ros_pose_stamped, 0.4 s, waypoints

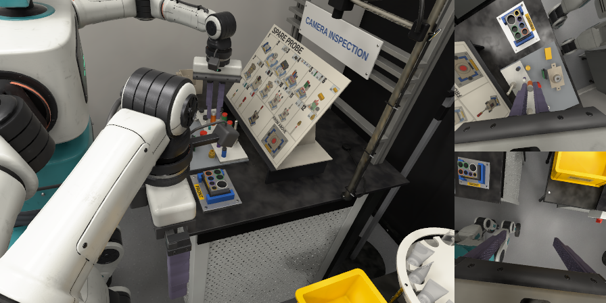R 230 -350 224, 0 0 -100, 0 -100 0, 128. L 472 118 143, 0 1 -100, -94 33 0, 16. Base. Camera 179 -633 653, 33 70 -63, 93 -35 9
right_pose: {position: {x: 0.2303, y: -0.3495, z: 0.2239}, orientation: {x: -1.000, y: 0.000, z: 0.000, w: 0.001}}
right_gripper: {position: 0.1280}
left_pose: {position: {x: 0.4724, y: 0.1184, z: 0.1425}, orientation: {x: -0.577, y: 0.817, z: 0.002, w: 0.001}}
left_gripper: {position: 0.0157}
base: {forward: 0.0000, left: 0.0000, turn_left: 0.000}

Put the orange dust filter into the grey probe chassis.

right_pose: {position: {x: 0.2301, y: -0.3496, z: 0.2239}, orientation: {x: -1.000, y: 0.000, z: 0.000, w: 0.001}}
left_pose: {position: {x: 0.4286, y: 0.0059, z: 0.1247}, orientation: {x: -0.683, y: 0.731, z: 0.000, w: 0.000}}
left_gripper: {position: 0.0072}
base: {forward: -0.0001, left: 0.0000, turn_left: 0.000}
